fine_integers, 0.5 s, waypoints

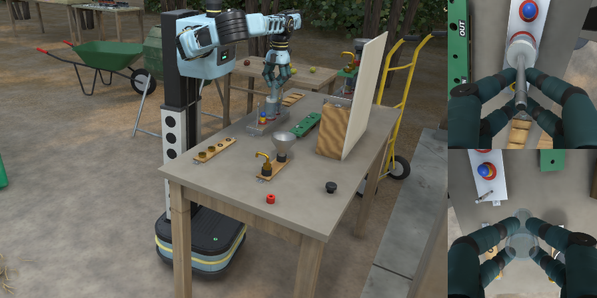R 363 -78 1079, 0 0 -100, 98 -21 0, 5, tips 19 -10 130, 19 11 130, -19 15 130, -19 -16 130. L 305 97 1041, 0 0 -100, -100 -2 0, 4, tips 19 9 132, 19 -12 131, -19 -5 130, -19 6 130. Base. Camera 717 -1401 1481, -35 82 -46, 91 41 3
36267,-7846,107925,24471,19687,-53,472,1943,-990,12955,1857,1102,12974,-1857,1536,13014,-1857,-1557,13025,30455,9677,104117,22438,-21984,72,446,1884,878,13164,1857,-1188,13148,-1857,-544,13040,-1857,600,13026,0,0,0

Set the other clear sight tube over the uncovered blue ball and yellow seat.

36259,-7778,107944,24343,19838,-93,0,1895,-572,12783,1857,234,12607,-1857,529,12632,-1857,-444,12622,30367,9672,100701,22362,-22047,-65,52,1884,-96,12766,1857,367,12513,-1857,553,12517,-1857,-495,12506,-35,108,-7
